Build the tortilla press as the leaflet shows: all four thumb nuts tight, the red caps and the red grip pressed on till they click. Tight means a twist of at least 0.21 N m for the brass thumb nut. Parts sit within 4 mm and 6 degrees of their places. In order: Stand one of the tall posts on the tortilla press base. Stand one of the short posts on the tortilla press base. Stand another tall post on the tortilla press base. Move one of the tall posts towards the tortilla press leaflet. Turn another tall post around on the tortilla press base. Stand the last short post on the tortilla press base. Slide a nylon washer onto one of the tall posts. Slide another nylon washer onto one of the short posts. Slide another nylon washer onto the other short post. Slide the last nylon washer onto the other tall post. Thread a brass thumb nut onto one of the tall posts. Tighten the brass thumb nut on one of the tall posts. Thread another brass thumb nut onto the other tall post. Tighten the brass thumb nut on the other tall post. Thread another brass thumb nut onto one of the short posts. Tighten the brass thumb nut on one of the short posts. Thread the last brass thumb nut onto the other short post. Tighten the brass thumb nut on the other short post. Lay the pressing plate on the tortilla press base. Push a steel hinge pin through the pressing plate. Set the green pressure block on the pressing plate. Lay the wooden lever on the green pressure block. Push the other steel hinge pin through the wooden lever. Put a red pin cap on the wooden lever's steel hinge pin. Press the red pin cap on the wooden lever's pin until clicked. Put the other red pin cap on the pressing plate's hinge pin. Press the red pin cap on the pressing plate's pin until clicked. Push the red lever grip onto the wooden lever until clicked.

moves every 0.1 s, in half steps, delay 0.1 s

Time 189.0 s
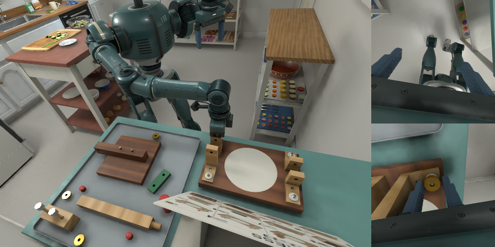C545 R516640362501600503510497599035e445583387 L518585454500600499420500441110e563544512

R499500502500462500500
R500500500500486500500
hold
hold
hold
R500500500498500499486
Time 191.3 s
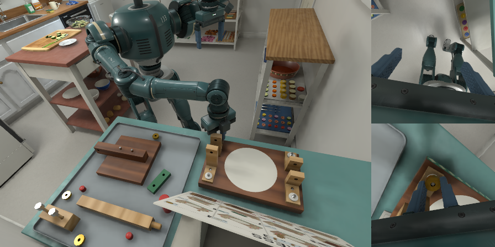C545 R516640361502600500591499541026e444584386 L518585454500600499420500441110e563544512

hold
R500500500500500500500
hold
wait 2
R502500501501502498510
R501496503501504498508
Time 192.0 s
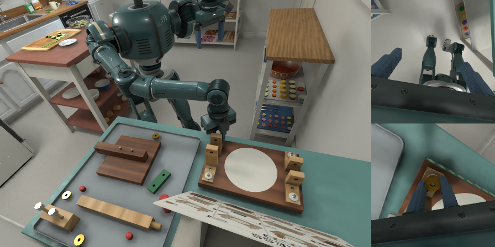C545 R516640362502600500592498540032e444584386 L518585454500600499420500441110e563544512

R494478504
R481462506503502499500
R452470516502504501500
R423488525499508502503
R410502529501508503500
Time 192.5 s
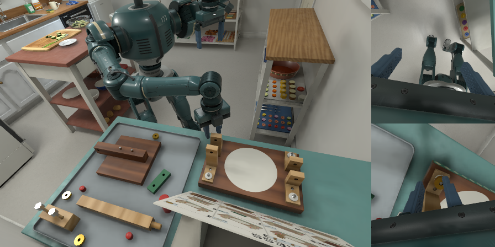C545 R506633365502600500594498535036e431583379 L518585454500600499420500441110e563544512

R408508533504508502500
R408512533504510502500
R406512532501510503500
R409512531501508503500
R409510531501508503503
